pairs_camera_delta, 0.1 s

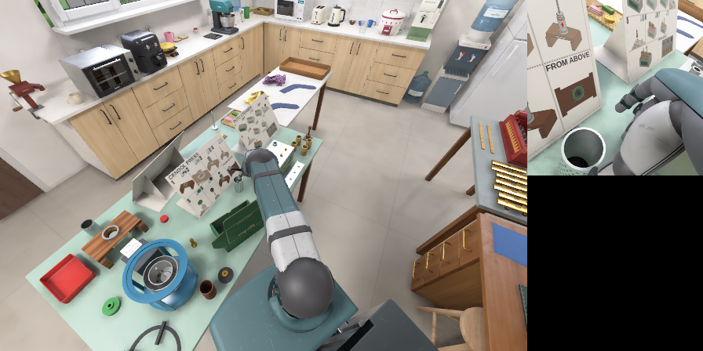R -130 -6 1224, -36 55 75, 21 -74 64, 57, tips 15 -2 124, 15 96 126, 7 44 74. Base. Camera 1063, 0 -66 -76

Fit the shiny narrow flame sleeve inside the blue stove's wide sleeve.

position x=-1 y=+1 z=+2 rotation rx=+0.1 ry=+0.1 rz=+0.1 grip=-4 thumb thumb_x=+0 thumb_y=+5 thumb_z=+0 index index_x=+0 index_y=-4 index_z=+0 middle middle_x=+0 middle_y=+0 middle_z=+0
